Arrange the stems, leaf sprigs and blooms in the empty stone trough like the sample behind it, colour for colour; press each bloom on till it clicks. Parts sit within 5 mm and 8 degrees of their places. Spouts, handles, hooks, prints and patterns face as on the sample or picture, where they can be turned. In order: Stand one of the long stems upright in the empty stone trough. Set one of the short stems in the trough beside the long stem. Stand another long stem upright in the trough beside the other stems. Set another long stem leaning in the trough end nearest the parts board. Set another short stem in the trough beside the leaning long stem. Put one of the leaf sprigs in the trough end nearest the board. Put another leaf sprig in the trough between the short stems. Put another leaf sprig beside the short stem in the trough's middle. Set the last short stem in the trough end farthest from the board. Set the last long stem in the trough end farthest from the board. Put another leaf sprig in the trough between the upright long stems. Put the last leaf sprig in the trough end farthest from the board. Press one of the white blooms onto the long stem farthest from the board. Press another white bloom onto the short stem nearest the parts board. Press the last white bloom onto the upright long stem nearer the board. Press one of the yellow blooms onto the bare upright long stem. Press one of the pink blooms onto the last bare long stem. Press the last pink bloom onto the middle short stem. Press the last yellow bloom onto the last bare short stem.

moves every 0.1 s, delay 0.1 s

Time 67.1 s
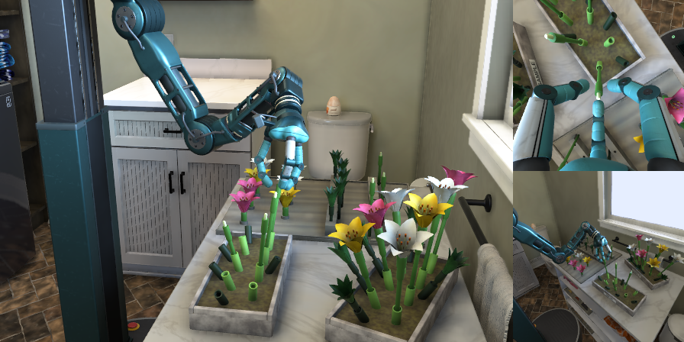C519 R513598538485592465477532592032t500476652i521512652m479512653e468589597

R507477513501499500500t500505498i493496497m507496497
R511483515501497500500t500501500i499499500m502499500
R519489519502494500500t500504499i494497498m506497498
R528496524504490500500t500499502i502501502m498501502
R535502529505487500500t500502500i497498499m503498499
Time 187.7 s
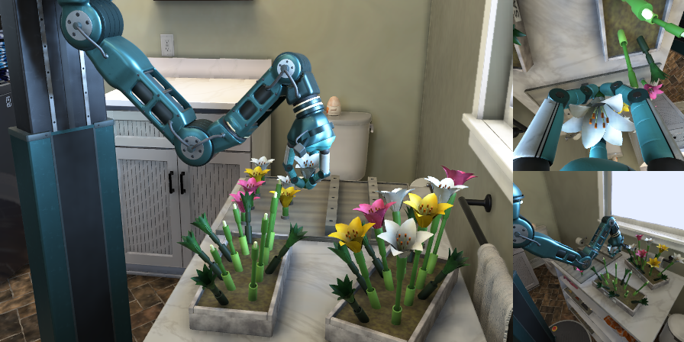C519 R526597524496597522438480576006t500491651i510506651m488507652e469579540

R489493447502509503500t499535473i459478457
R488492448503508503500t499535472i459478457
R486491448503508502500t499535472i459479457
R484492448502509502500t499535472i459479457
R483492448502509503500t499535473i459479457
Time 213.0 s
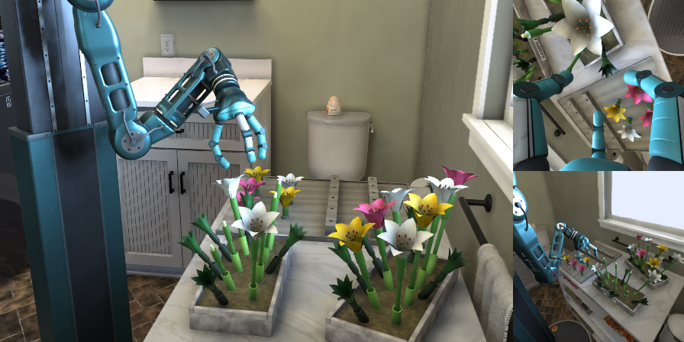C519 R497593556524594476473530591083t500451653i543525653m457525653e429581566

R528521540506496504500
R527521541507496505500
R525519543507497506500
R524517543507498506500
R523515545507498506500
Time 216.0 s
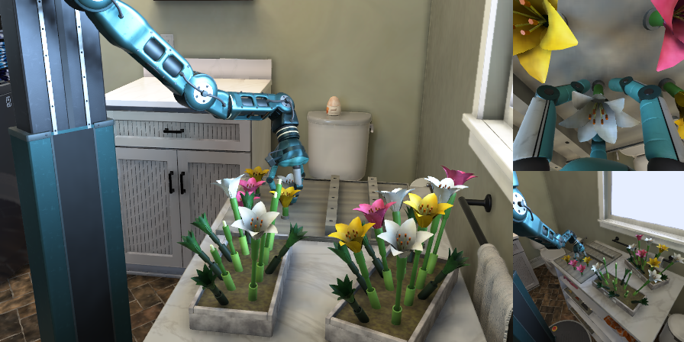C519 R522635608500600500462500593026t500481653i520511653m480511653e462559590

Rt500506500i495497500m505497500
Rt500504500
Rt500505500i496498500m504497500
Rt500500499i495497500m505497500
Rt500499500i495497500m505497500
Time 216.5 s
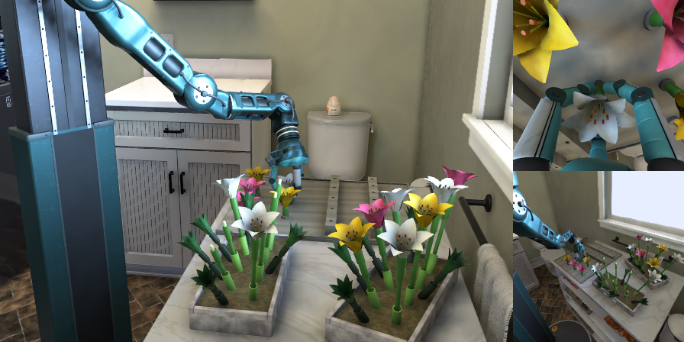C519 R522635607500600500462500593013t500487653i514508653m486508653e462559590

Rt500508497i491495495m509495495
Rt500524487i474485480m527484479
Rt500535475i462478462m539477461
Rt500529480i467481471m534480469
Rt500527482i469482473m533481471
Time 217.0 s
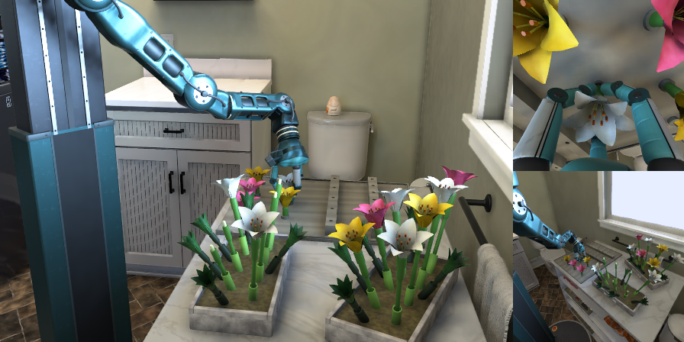C519 R522635607500600500462500593007t500490651i510506651m489506652e462559590

hold
hold
R500495501t500531477i464479465m537478463
R500489501t500534474i461477460m540477458
R500481500t500535472i460477458m541476456
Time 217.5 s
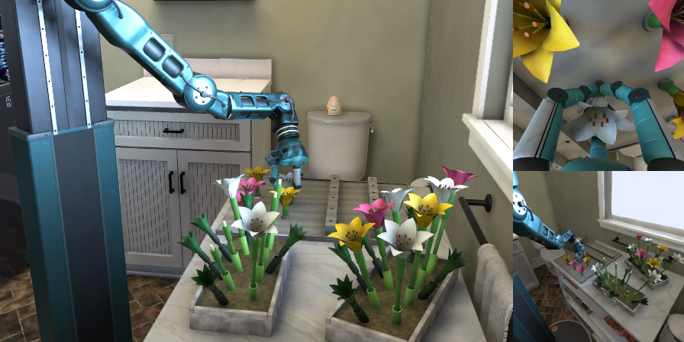C519 R522633607500600500462500593005t500490651i510506651m490506651e461560590

R500474496t500533475i462478462m539477459
R499469486t500528480i467481470m535479467
R498467475499499500500t500527481i468481472m534480469
R497468464498499501500t500531478i465479467m537478464
R498470457497499502500t500534474i462478461m540476458
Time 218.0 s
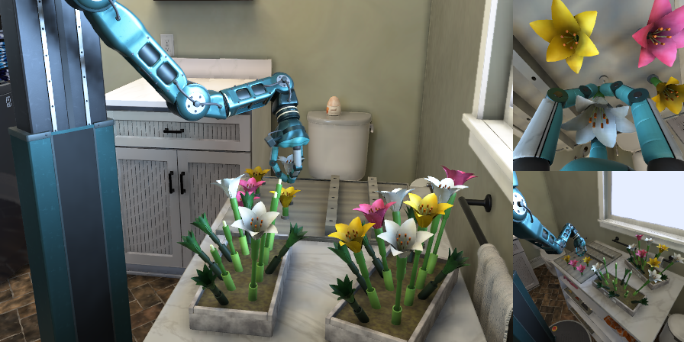C519 R522617598500600499461501592006t500490651i510506651m489506652e457566584

R498473454497500502500t500535472i460477458m542475454
R498475453497500502500m542475454
R498476452497499502500m542475455
R498478452497499502500
R499478452497500502500
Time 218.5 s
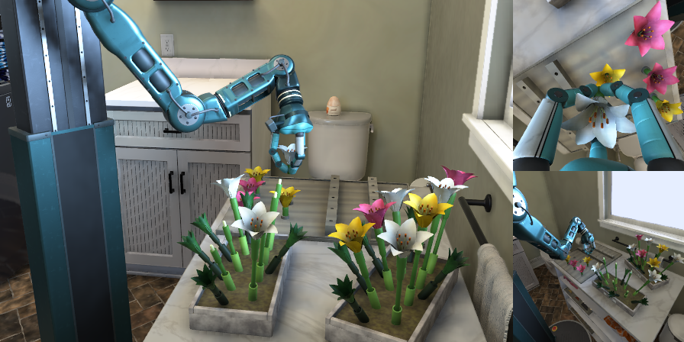C519 R521603573497600494460504592006t500490651i510506651m489506652e456569573

R498479451497500503500t500532476i463478464m539476460
R497479451497500503500t500528481i468481471m535479468
R496480451497500503500t500526483i470482475m533480472
R495480451497500503500t500528481i468481472m535478468
R493481451498501503500t500526483i470482475m533479471
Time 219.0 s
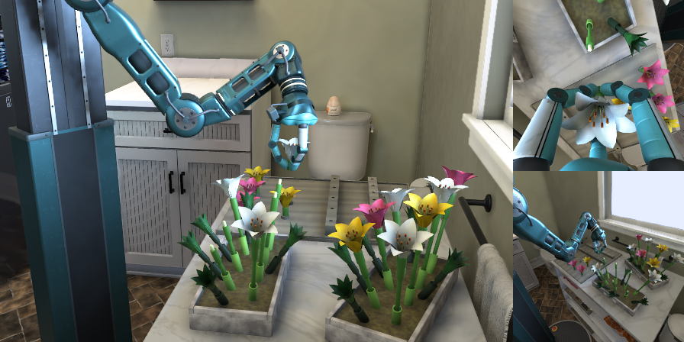C519 R519592546492599489460506591007t500490651i510506651m489507652e459569563

R491482451498501503500m533479471
R490484452498501503500m533479471
R490487456498501503500m533479470
R490490461499501503500m533479470
R491494468499500502500m533479470
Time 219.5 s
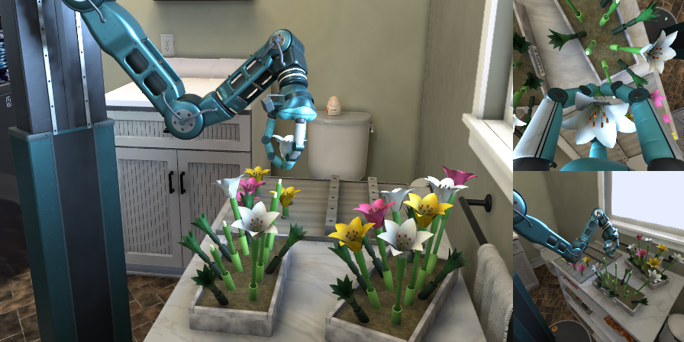C519 R514584521486598488462506592007t500489651i510506651m489507652e462567552

R492498475499500501500m533479470
R494502484499500501500m533479470
R497504492m533479470
R499503498m533479470
Rm533479470
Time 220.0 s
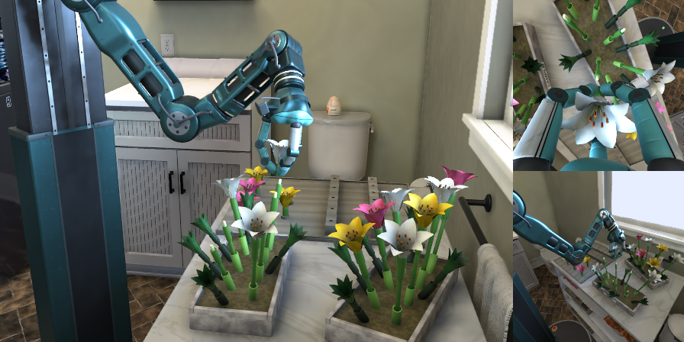C519 R511585514484598487461506592007t500489651i510506651m489507652e460567548

R500500500m533479470
Rm533479470
Rm533479470
R500502499500499500500t499526482m533479470
R500505498501497501500t499526482m533479470
R499511497502495501500m533479470
R498516496502494501500t499526483m533479471
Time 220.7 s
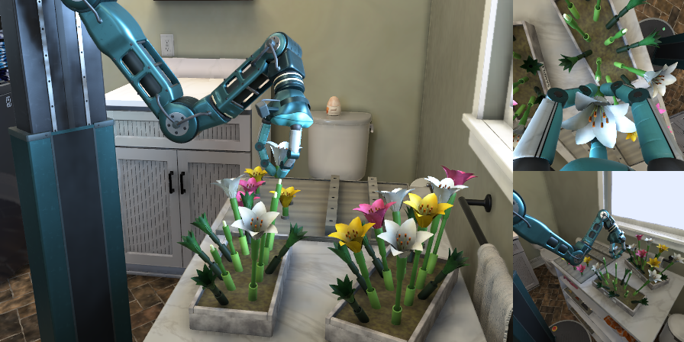C519 R511586513484598487458505591007t500489651i510506651m489507652e459568548

R497516496502495501500t499526483m533478471
R498513498t499526482m533478470
R498510499t499526482m533478470
R498508499t499526483m533478470
R499507499t499526483m533478470
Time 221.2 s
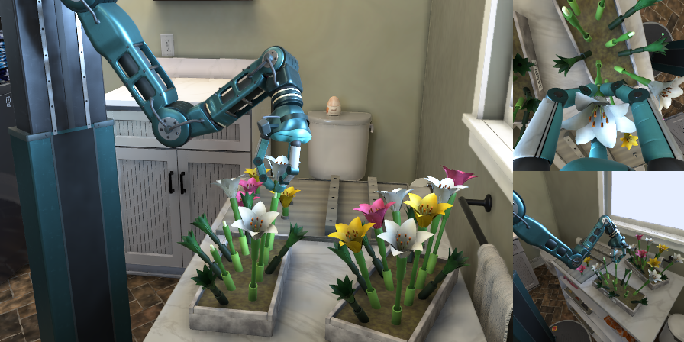C519 R510594512484598488453503588007t500489651i510506651m489507652e455571548

R499506499t499526483m533478470
Rt499526482m533478470
R500501500t499526482m533478470
R500501500t499526482m533478470
Rt499526483m533478470
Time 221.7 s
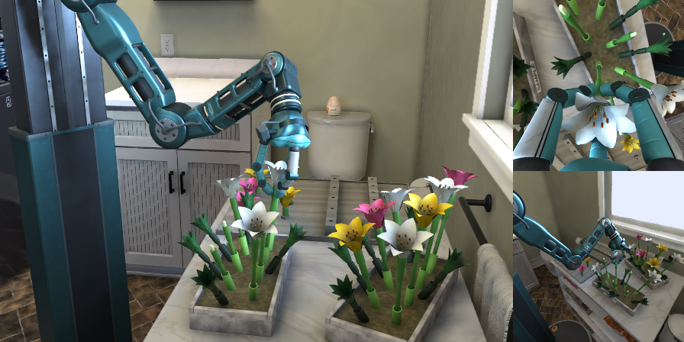C519 R510595511484598488454503588007t500489651i510506651m489507652e455571548

Rt499531477i464480467m538476461
R499504500t499534473i461478461m540474455
R499507499t499535472i460477459m542474453
R498509499t499535472m541474454
R497513499t499535473m541474454
R497516498t499535473m541474454
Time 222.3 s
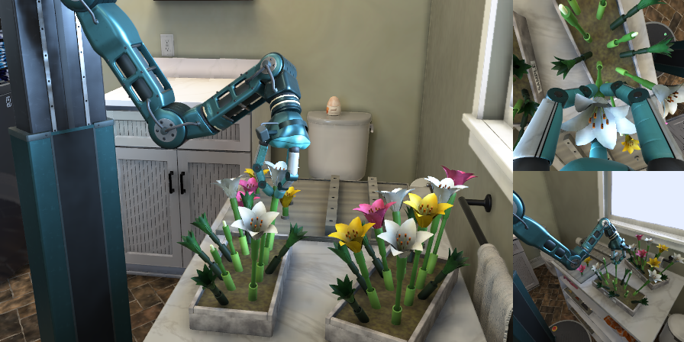C519 R510596511485598487453504588006t500490651i510506651m489507651e454571548

R497518498t500535472i460477457m542476455
R497518498
R496518498
R496518498
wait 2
R497512499
R498507499t500527481i467481471m535480470
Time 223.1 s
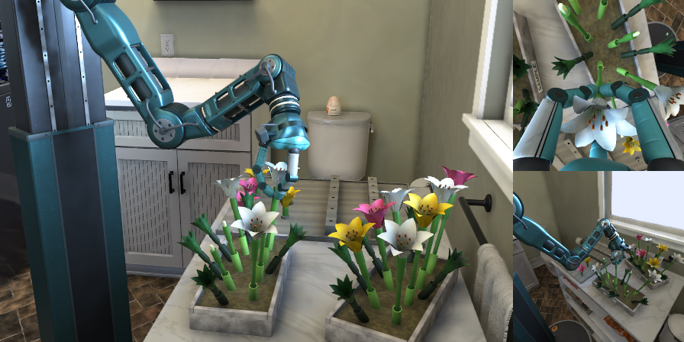C519 R510597511485598487453505588006t500491650i509505650m488507651e454572548

R499503499t500510495i487493493m514492493
R500500500t500499500i499500500m501500500
R500500501i501500500m499500500
Rt500499499
R499500500t500499499i501500499m499500499
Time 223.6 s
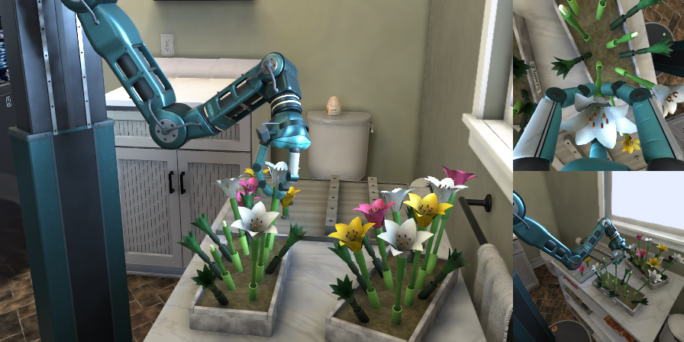C519 R510596511484598488454503589011t500488651i512507651m486508652e454571548

Rt500494500i504502500m496502500
Rt500486501i512507501m489506500
Rt500481501i517510501m485509500
R500499500t500481501i517510501m483510501
Rt500482501i516509501m484509501
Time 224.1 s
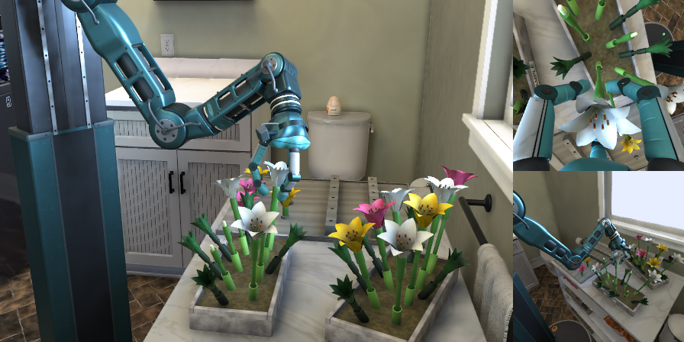C519 R510596511484598488454503589042t500470652i525514652m474515652e454571548

R501499500t500483501i516509501m484509501
Rt500489500i511506500m490506500
R500499500
hold
Rt500499500
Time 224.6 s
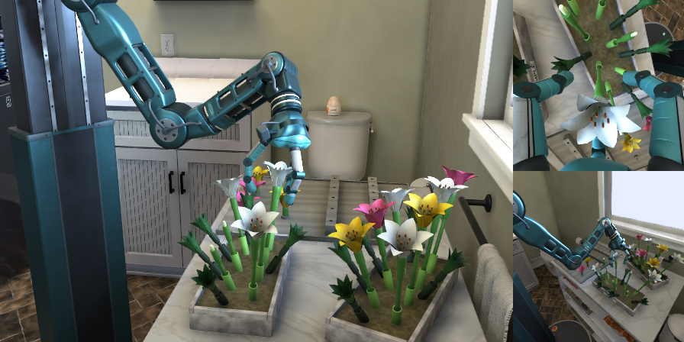C519 R510595511484598488454503588082t500451653i542525652m457525652e455571548

hold
hold
R501495501
R502489502
R504478503
R505470503
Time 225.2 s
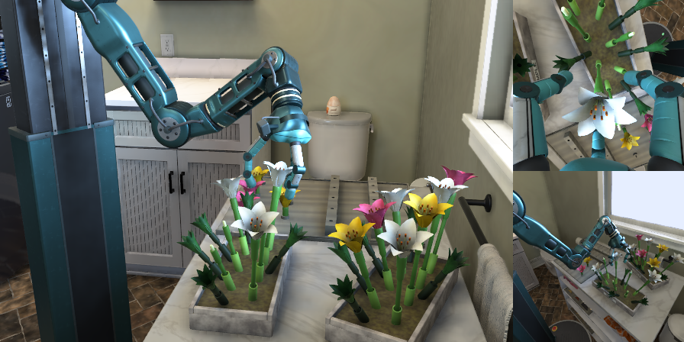C519 R510590512484598488454503589083t500450653i543525652m457525652e457569548

R505469503
R505473503
R504480503
R502488502
R500495500
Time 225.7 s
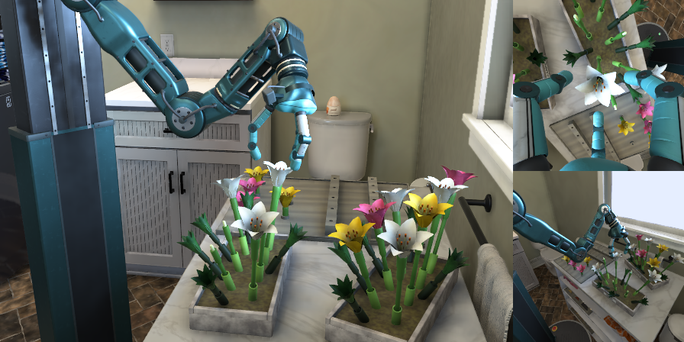C519 R513578514484598488453503588083t500450653i543525652m457525652e464564547

R500498500
hold
hold
R500500500
R500495500e499494500
R500487500e499486500
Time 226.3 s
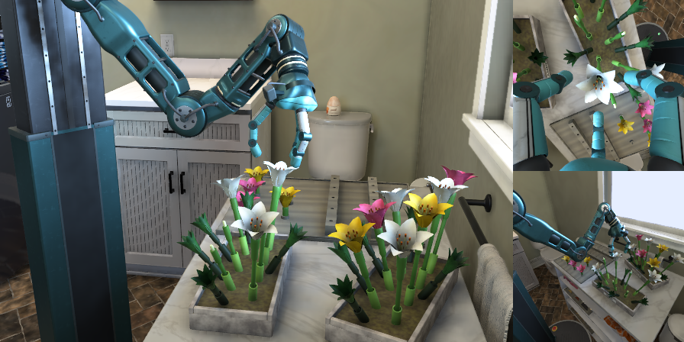C519 R513577514484598488454503588083t500450653i543525652m457525652e465563547

R500480500e499480500
R499479500e499479500
R499482500e499482500
R500490500e499489500
hold
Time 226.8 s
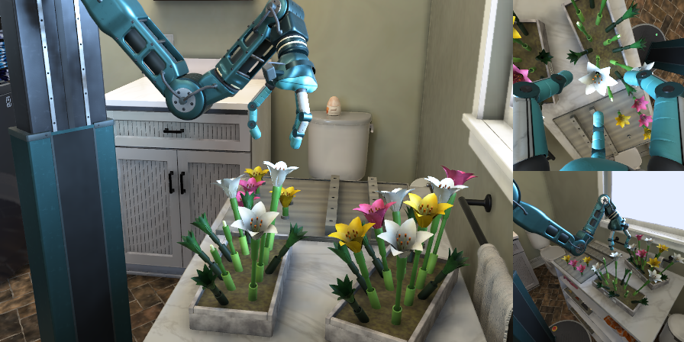C519 R513567514484598488454503588083t500450653i543525652m457525652e464554547

hold
hold
hold
R500501504
R500503511500499499500
R500508521
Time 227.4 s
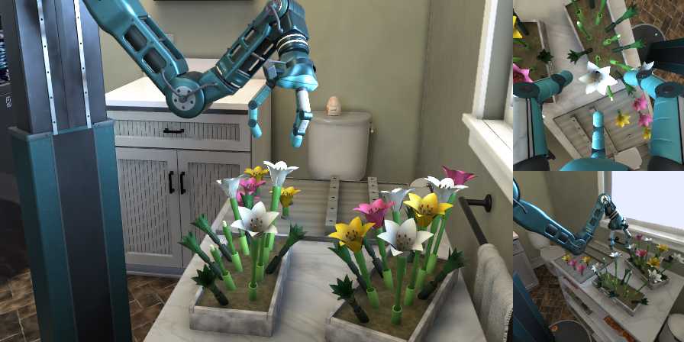C519 R513568515484598488453503588083t500450653i543525652m457525652e464554548

R500512530500499498500
R501517540500498498500
R501521547501498497500
R501523549501498497500
R500524549501498496500
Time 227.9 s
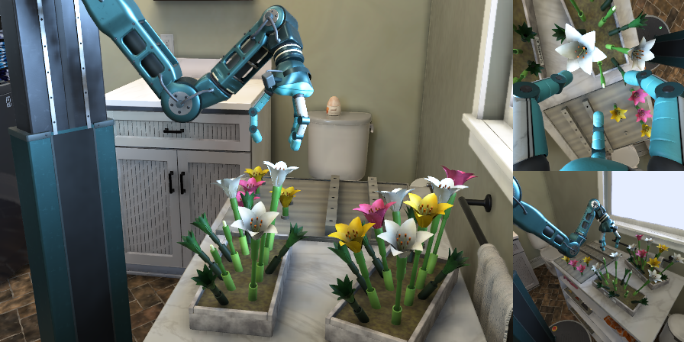C519 R513576534489599488451505587083t500450653i543525652m457525652e457560559

R500525549502499496500
R499525549502499497500
R498525548502499497500
R497525549502499497500
R495524549502500497500
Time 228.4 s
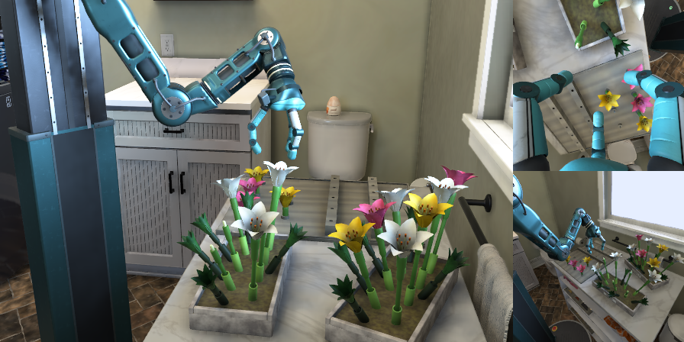C519 R513590561495599490449506586083t500450653i543525652m457525652e449564569

R493524549503500497500
R492522549503500498500
R491521549503501498500
R490519550503502498500
R489518551503502499500
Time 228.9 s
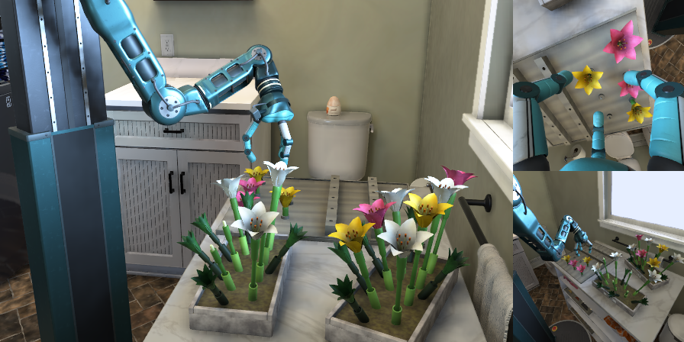C519 R509602587500600494450505587083t500450653i543525652m457525652e444564577

R488516551503501500500
R488515550503501500500
R488514546503502500500
R489513541
R491511533502501500500
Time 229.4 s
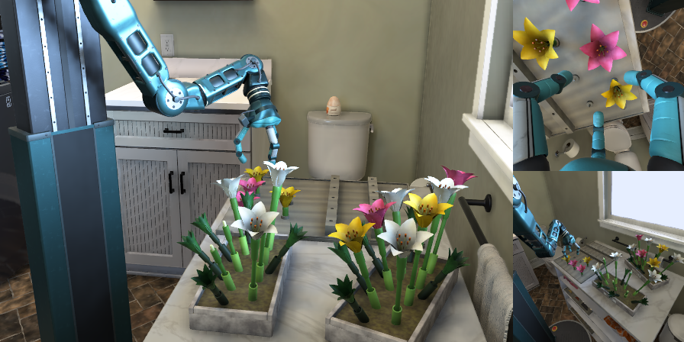C519 R502611614500600498453502588083t500450653i543525652m457525652e444560588

R493509525
R496508516
R498507508
R500503503501501500500
R500501501
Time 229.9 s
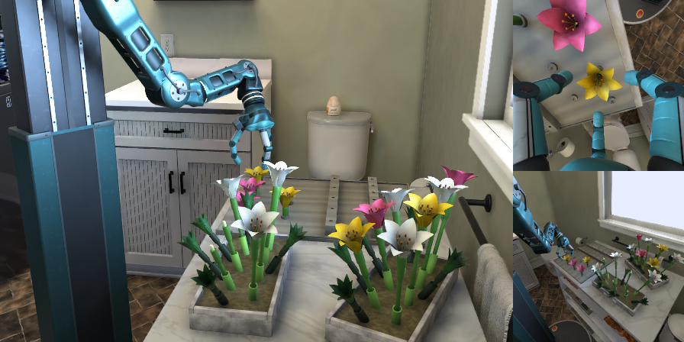C519 R499615624500600499454501589083t500450653i543525652m457525652e445558593

hold
hold
R500503499
R500508499
R501517499
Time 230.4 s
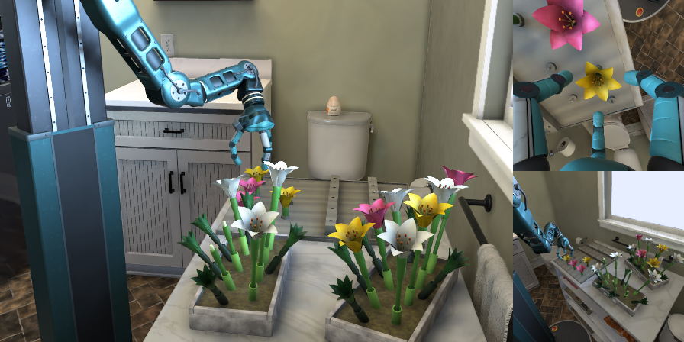C519 R499616624500600500454500589083t500450653i543525652m457525652e445558593

R501523500
R500527500
R500528500t500503500i498499500m502499500
R500525500t500509500i493496500m507496500
R500521500t500512500i490494500m510494500
